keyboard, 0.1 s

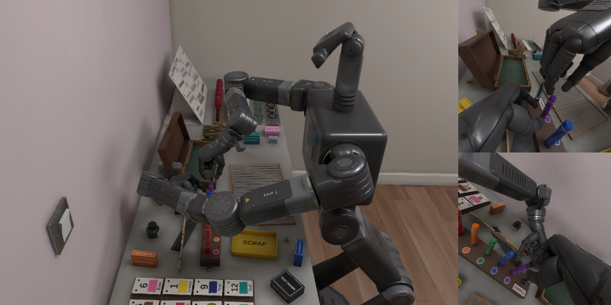R -48 806 1060, 0 100 0, -100 0 -9, 11, tips 15 28 125, 15 65 125, 6 44 74, -10 40 66, -21 39 60. L -77 882 1060, 74 67 -1, -1 0 -100, 12, tips 15 -28 124, 15 -65 126, 6 -43 74, -10 -40 66, -21 -39 59. Base. Camera 980, 1 56 83, 100 -2 0

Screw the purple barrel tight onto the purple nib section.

R> r4 w1 thumb 0 -2 0 index 0 3 0 L> a2 r5 s1 thumb 0 3 0 index 0 -2 -1
